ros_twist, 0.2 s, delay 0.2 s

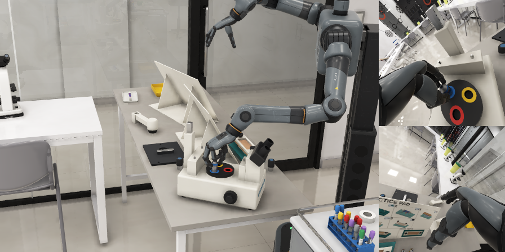R 562 68 493, 0 0 -100, 100 0 0, 96, tips 17 -13 122, 29 106 123, 6 107 125, -18 107 121. L 501 578 153, 1 -2 -100, -87 -48 1, 26, tips 18 -26 123, 25 -68 124, 6 -69 125, -13 -40 58. Base. Camera 280 2343 1059, 17 -90 -39, -98 -19 2

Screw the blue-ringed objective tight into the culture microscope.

right_twist: {linear: {x: 0.000, y: 0.000, z: 0.000}, angular: {x: 0.00, y: 0.00, z: 0.00}}
right_gripper: {position: 0.096}
right_thumb: {thumb_x: 0.000, thumb_y: 0.000, thumb_z: 0.000}
right_index: {index_x: 0.000, index_y: 0.000, index_z: 0.000}
right_middle: {middle_x: 0.000, middle_y: 0.000, middle_z: 0.000}
right_ring: {ring_x: 0.000, ring_y: 0.000, ring_z: 0.000}
left_twist: {linear: {x: 0.005, y: 0.001, z: 0.002}, angular: {x: 0.00, y: 0.01, z: 2.07}}
left_gripper: {position: 0.024}
left_thumb: {thumb_x: -0.006, thumb_y: -0.012, thumb_z: 0.000}
left_index: {index_x: 0.001, index_y: 0.008, index_z: 0.001}
left_middle: {middle_x: 0.000, middle_y: 0.020, middle_z: 0.000}
left_ring: {ring_x: 0.000, ring_y: 0.000, ring_z: 0.030}
cmd_vel: {linear: {x: 0.000, y: 0.000}, angular: {z: 0.00}}
